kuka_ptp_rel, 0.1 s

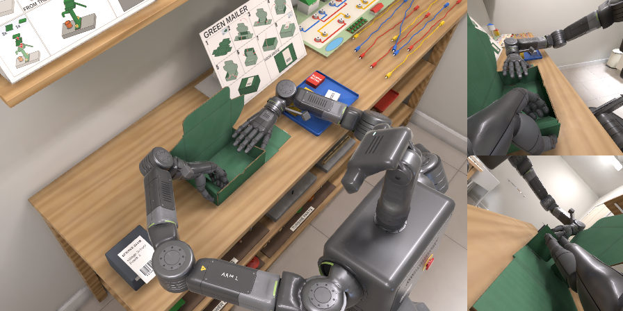R joints 62 37 -47 67 128 -79 -91, 545 -138 809, 3 59 -81, -18 80 58, 30, tips 56 104 74, 25 144 96, 4 154 102, -17 145 97, -39 122 86. L joints 94 29 -88 66 135 -85 -42, 491 81 863, -55 -5 -83, -6 100 -3, 40, tips 15 -19 124, 21 -74 125, 4 -74 125, -12 -75 121, -28 -76 109. Torso joints 184. Base. Camera -11 593 2018, 39 -45 -81, -74 -67 2

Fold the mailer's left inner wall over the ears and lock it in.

R: GRIP(28.2)
R: SET_index({index_x 1.2, index_y -1.5, index_z 1.0})
L: GRIP(39.0)
